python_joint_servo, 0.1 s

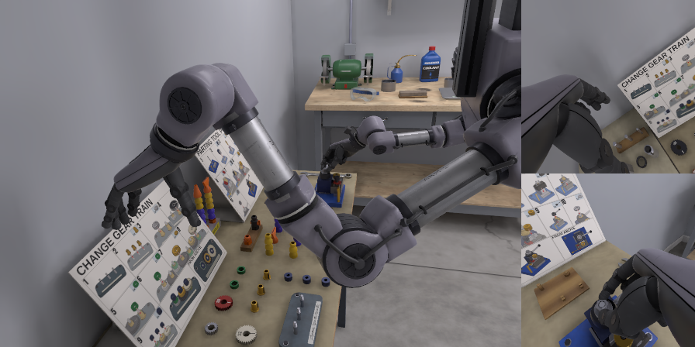R joints -22 40 115 11 -48 97, 444 -423 110, 46 45 -77, 57 -81 -14, 2, tips 12 35 123, 22 59 125, 5 45 63, -12 43 55, -28 40 50. L joints 54 27 96 28 -113 3, 592 425 437, 0 0 -100, -100 0 0, 96, tips 15 12 123, 26 -105 124, 5 -106 125, -16 -106 122, -40 -102 103. Torso joints 649. Base. Camera 272 868 759, 28 -85 -45, -96 -28 -8
right.servo_j([-0.387, 0.692, 2.007, 0.189, -0.829, 1.695])
right.gripper.move(0.002)
right.move_thumb(0.012, 0.035, 0.123)
right.move_index(0.022, 0.059, 0.125)
right.move_middle(0.005, 0.045, 0.063)
right.move_ring(-0.012, 0.043, 0.055)
right.move_little(-0.028, 0.040, 0.050)
left.servo_j([0.944, 0.470, 1.681, 0.489, -1.967, 0.054])
left.gripper.move(0.096)
left.move_thumb(0.015, 0.012, 0.123)
left.move_index(0.026, -0.105, 0.124)
left.move_middle(0.005, -0.106, 0.125)
left.move_ring(-0.016, -0.106, 0.122)
left.move_little(-0.040, -0.102, 0.103)
torso.move(0.649)
base.move(0.000, 0.000, 0.000)

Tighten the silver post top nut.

right.servo_j([-0.380, 0.680, 2.006, 0.177, -0.843, 1.702])
right.gripper.move(0.001)
right.move_thumb(0.011, 0.035, 0.122)
right.move_index(0.022, 0.060, 0.125)
